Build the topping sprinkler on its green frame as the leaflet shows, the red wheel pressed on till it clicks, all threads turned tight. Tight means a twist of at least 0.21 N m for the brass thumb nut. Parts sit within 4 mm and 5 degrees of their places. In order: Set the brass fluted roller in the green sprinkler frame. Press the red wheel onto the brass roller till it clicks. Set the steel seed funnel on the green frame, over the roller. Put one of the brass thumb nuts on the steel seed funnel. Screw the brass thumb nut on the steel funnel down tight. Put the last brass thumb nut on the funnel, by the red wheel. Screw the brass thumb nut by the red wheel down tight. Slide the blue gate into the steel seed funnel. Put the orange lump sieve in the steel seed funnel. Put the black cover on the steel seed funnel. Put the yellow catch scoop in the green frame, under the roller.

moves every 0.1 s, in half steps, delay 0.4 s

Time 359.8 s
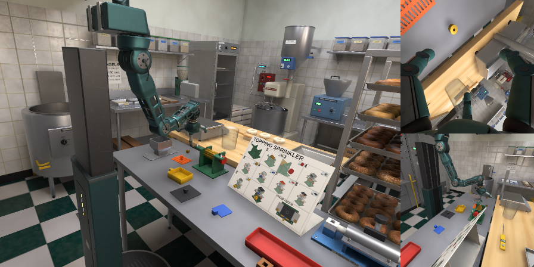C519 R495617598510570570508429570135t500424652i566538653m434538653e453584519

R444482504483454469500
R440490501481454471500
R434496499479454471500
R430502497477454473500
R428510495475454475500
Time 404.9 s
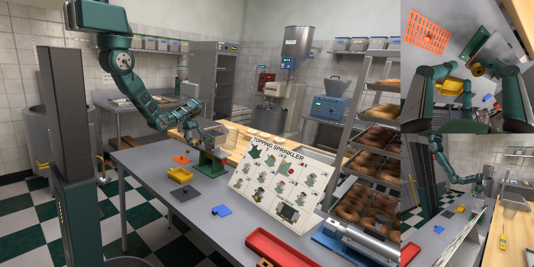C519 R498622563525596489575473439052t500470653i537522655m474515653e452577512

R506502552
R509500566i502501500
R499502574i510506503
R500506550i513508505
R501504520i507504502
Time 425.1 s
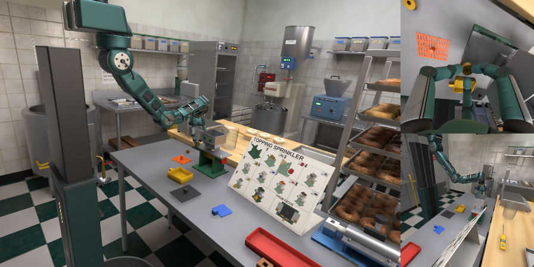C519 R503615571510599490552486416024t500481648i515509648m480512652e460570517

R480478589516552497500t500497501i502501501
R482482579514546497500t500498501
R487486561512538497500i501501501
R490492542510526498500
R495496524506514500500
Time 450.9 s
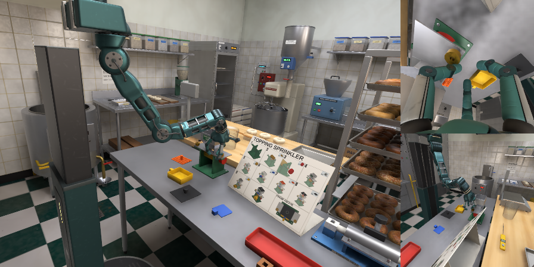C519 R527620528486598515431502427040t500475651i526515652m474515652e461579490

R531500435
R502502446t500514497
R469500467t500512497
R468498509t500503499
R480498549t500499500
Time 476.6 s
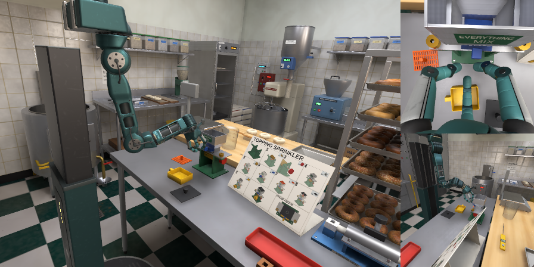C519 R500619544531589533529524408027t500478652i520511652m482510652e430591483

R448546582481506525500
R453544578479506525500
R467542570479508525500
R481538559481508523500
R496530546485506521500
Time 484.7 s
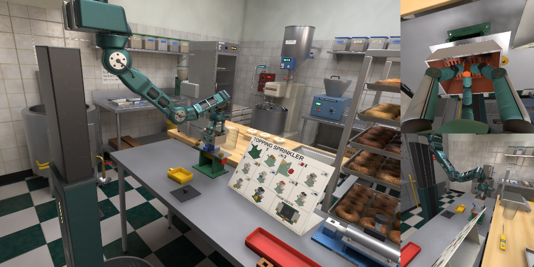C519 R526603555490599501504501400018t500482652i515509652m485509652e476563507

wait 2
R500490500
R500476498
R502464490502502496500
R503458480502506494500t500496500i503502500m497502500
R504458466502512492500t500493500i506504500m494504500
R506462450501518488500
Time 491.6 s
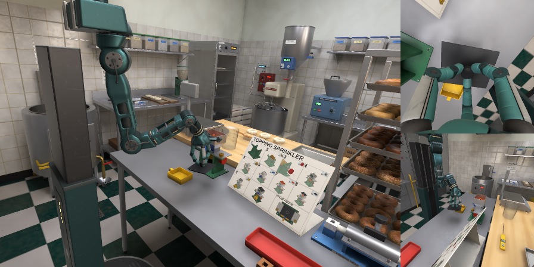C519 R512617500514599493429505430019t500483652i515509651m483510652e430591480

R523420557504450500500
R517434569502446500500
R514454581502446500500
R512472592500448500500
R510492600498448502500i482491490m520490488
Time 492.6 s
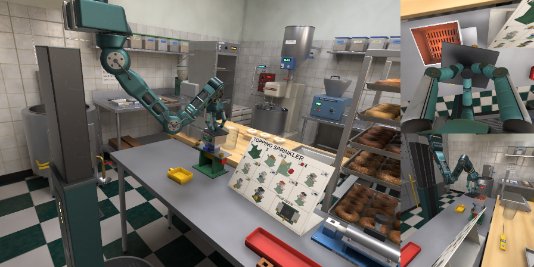C519 R526585539513599508518506402019t500483652i515509651m483510652e473569498

R497506520500492500500i482491490m520490488
Ri482491490m520490488
Ri482491490m520490488
Ri482491490m520490488
Ri482491490m520490488
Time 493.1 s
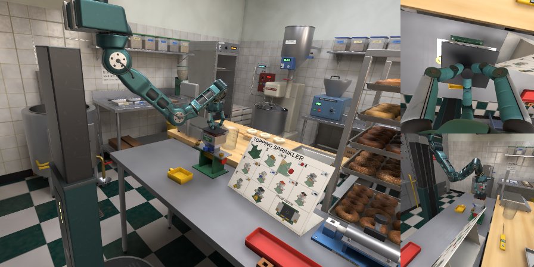C519 R525589555510599509539505408019t500483652i515509651m483510652e475564506

R502504500500500502500i482491490m520490488
R502508500i482491490m520490488
R502512500500500504500i482492490m520490488
R502516500i482492490m520490488
R502514500i482492490m520490488
R500512500t500511495i486494493m516493492
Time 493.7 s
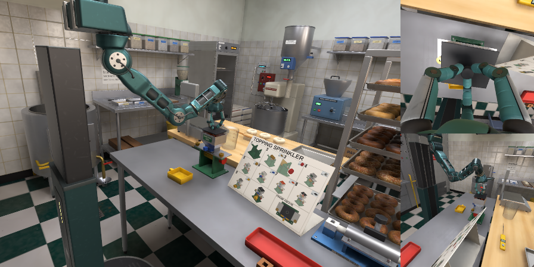C519 R525589555510599510539505408019t500483652i515509651m483510652e475564506

Rt500504498i495498498m506497498
Rt500499500i501500500m499500500
Rt500499500m499501500
Rt500498500i501501500m499501500
Rt500498500i502501500m498501500
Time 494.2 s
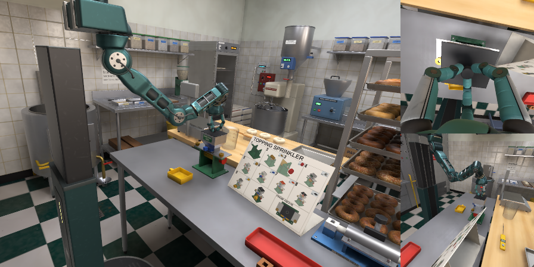C519 R526593555508599510539506408019t500483652i515509651m483510652e475564506

Rt500494500i505503500m496502500
Ri505503500m495503500
Rm497502500
Rt500498500
hold
hold
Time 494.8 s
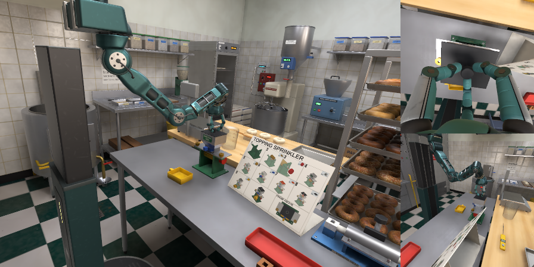C519 R526593555508599510539506408032t500476652i520512652m479512652e474564506

R496490502500498500500
R492478504500496498500t500502500i499499500m502499500
R479472513500494494500i498499499m503498499
R459472524500490492500t500507498i491495497m509495497
R435484531499484488500t500499500i501500500m501500500
R419500534499480484500t500505498i494497498m506496498
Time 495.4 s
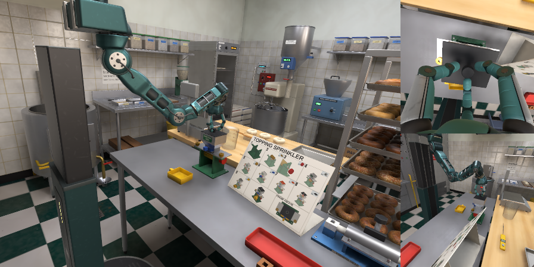C519 R525591555508599510540506408035t500474652i522513652m477513652e474564506

R411526526499478482500t500498501i503502502m497502502
R409548514495478482500t500503499i496498499m504498499
R414568498491478484500t500507498i492495497m509495496
R421580484487480489500t500498501i502501501m497501501
R431586469482484493500
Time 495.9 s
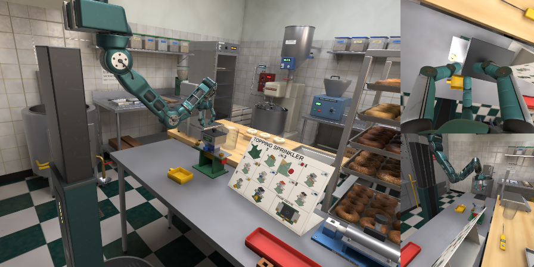C519 R508589563520597512554499416024t500479651i517510650m483510651e463572510

R434586459478488495500
R436586455474490497500t500498501
R438586453472494497500
R438586449472496499500
R440584449472498499500
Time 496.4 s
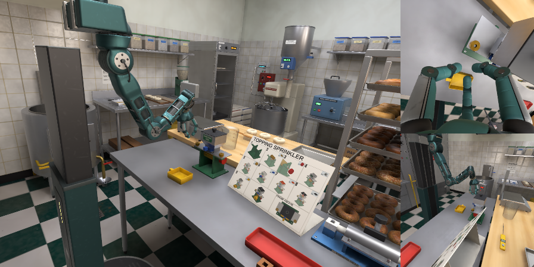C519 R487610557529596502566482427028t500477652i519511652m481511652e442585502

R446576452474500497500
R454564458480500497500
R467550467486498497500
R477534479490498498500
R487518489
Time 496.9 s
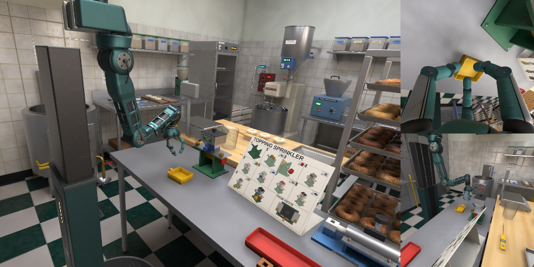C519 R470633543531592478568462437030t500477653i520511652m480512652e428590492

hold
R500500500500500500500
hold
R500500500
R502510500
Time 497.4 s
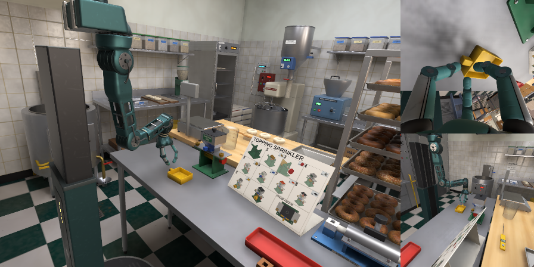C519 R465641537533590471568456441030t500477653i520511652m480512652e424591488

R504524498500502500500
R508536496
R508542496
R506538496
R504528496
R502514498
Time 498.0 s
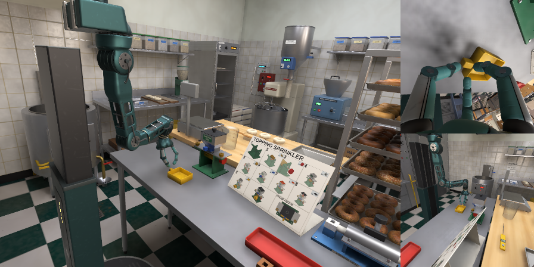C519 R466646537533590471567456441030t500477653i520511652m480512652e424591487

hold
hold
Rt500503500i499499500m502499500
Rt500505500i497498500m504498500
hold
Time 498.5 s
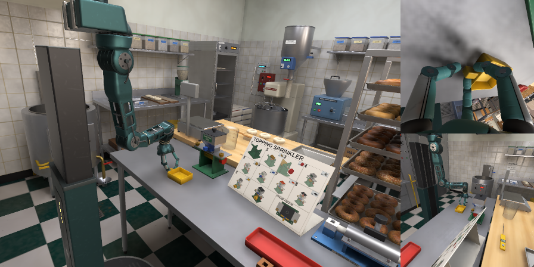C519 R467652536533590471567456441029t500477652i520511652m480512652e424591487

Rt500505500i497498500m504498500
Rt500505500i497498500m504498500
Rt500505500i497498500m504497500
Rt500505500i501500500m500500499
Rt500501500i499499500m502499499
Rt500508496i489494495m512493494
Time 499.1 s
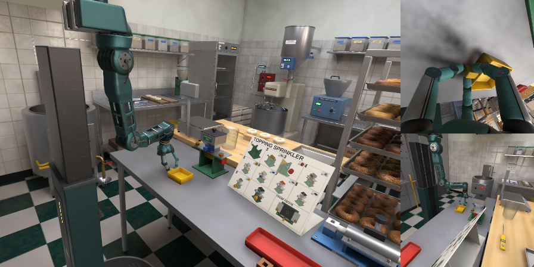C519 R467652536533590471567456441020t500483652i517510652m484509653e424591487

Rt500514491i478488487m522488487
Rt500519488i473484482m527485482
Ri473485482
Rt500516491i474485482
Rt500515491m526486482
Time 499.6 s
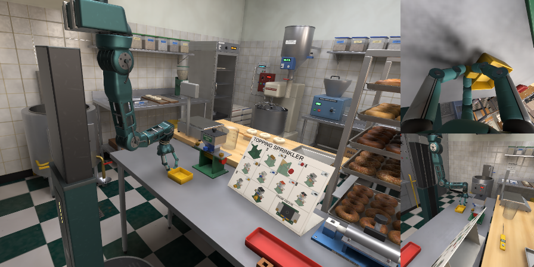C519 R467652536533590471567456441013t500489651i516509652m486508652e424591487

Rm526486482
R502498500m526486482
R502490498
R500478498500498500500i473486482m526486482
R502468494500490498500i473486482m526486482
R504464490498482498500t500514492i473486482m527487482
R509466484496472498500i473486482m527487482
R515472481496462498500i473486481m527487482
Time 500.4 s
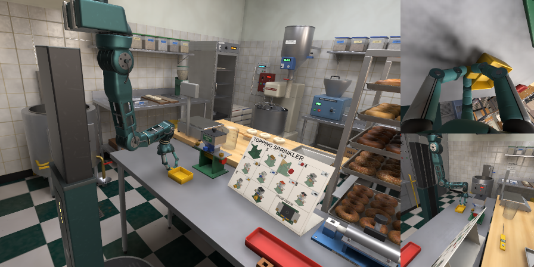C519 R467650536533590471568456441012t500490650i515509652m486508652e424591487

R521484479498454498500i473486481m527487482
R527496479498448496500i473486481m527487482
R531506479498446496500i473486481m527487482
R533512479498446496500i473487481m527487482
R533514477498446496500i473487481m527488482
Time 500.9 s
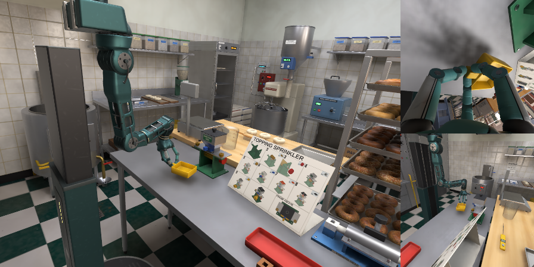C519 R470642532542589481581454464012t500490650i515509652m486508652e423592483

R531514475498446496500i472487481m527488482
R529514475500446498500i472487481m527488482
R529512477500448498500i472487481m528488482
R529510479500448498500i472487481m528488482
R527510483498448500500i472487481m528488481
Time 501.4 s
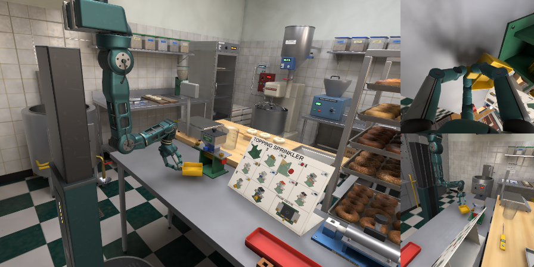C519 R480645526549587504587451509012t500490650i515509652m486508652e420592479

R523508485498452500500i472487481m528488481
R520508489500458500500i472487481m528488482
R516506491500468500500i472487481m528489482
R510504494500478502500i472488481m528489482
Rt500513493i472488481m528489482
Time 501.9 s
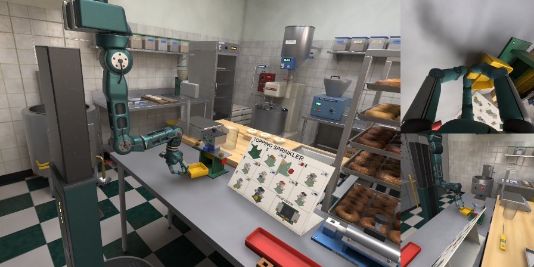C519 R486648521543587524575451545012t500490650i515509652m486508652e420592478

Ri472488481m528489482
R500500500500500498500i471488481m528489482
Ri471488481m528489482
Ri471488480m528489481
R500498502500500500500i471488480m529489481
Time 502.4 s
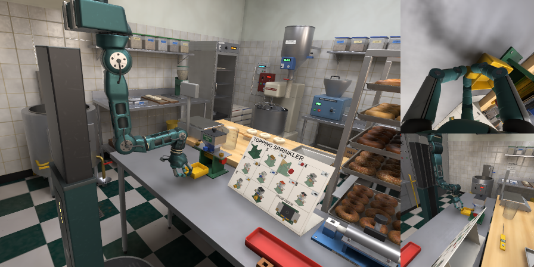C519 R489649520536588533564452560012t500490650i515509652m486508652e422592479

R504500506498500500500i471488480m529489481
R511500512496500500500i471488480m529489481
R521502523496498502500i471488480m529489481
R529502531i471488480m529489481
R536502534i471488480m529489481
R540502538t500512493i470488480m529489481
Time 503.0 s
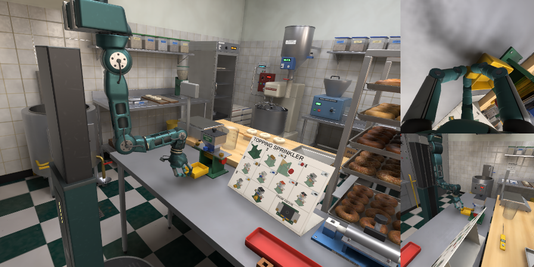C519 R490649520536588532563452561012t500490650i515509652m487508652e423592480

R542500538i470488480m529489481
R540500536500500500500i470488480m529489481
R533502533i471488480m529489481
R529502529t500512494i470488480m529489481
R525500525i470488480m529490481
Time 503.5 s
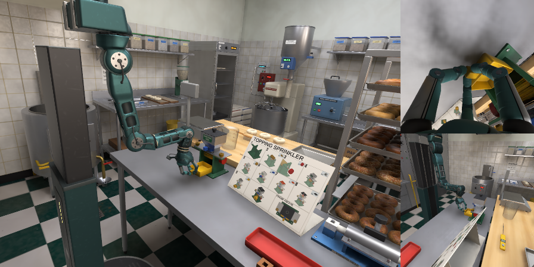C519 R497650528535589531563454562012t500490650i515509652m486508652e432590486

R521500519i470488480m529490481
R515500513i470488480m529490481
R510502510t500509496i477490486m522491487
Rt500503498i491497496m508497496
Rt500499500i501500500m499500500
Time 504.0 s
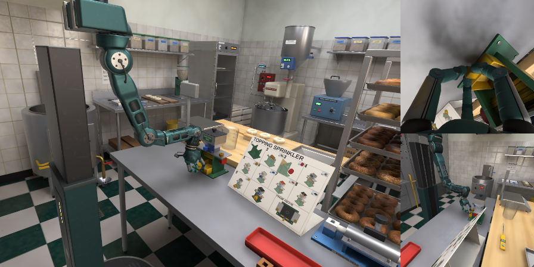C519 R507650537535589530564454562012t500490651i515508652m486508652e443587494

Rt500499500
Rt500498500i501501500m499501500
Rt500498500i501501500m499501500
Rt500492500i505503500m495503500
Rt500491501i506503500m494503500
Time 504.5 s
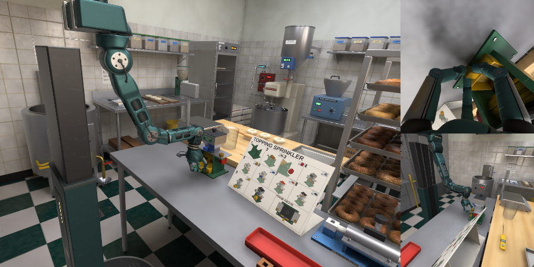C519 R509650539535589531563454562015t500489651i517510652m485509652e445585496

Rt500492501i504502500m496502500
Rt500495501i501500500m499501500
Ri498499500
hold
hold
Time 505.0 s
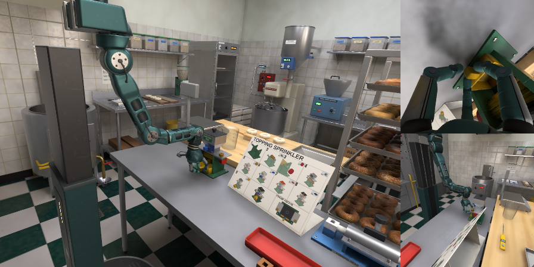C519 R509650539535589531563454562030t500479652i522513652m480512652e445585496

R494496494
R485490487t500496500i503502500m497502500
R477480479506500500500t500491500i508505500m492504500
R471470473516500499500t500486500i512507500m488507500
R463456468526500499500t500486500i512507500m488507500
R460442466536498496500t500491500
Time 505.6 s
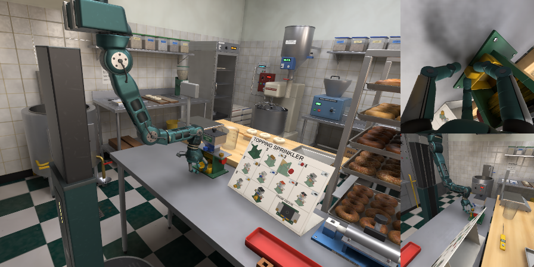C519 R508650538535589531563454562030t500477652i520512652m480512652e445586495

R461436468540498496500
R465438472540498494500
R471450479534500494500
R479464487524500497500
R490480494514500497500
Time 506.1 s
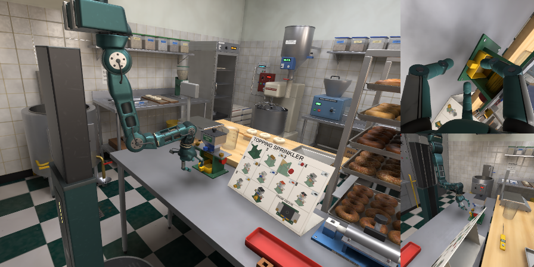C519 R498636530536577553562438548062t500460652i534520652m466520652e428591482

hold
hold
hold
hold
hold
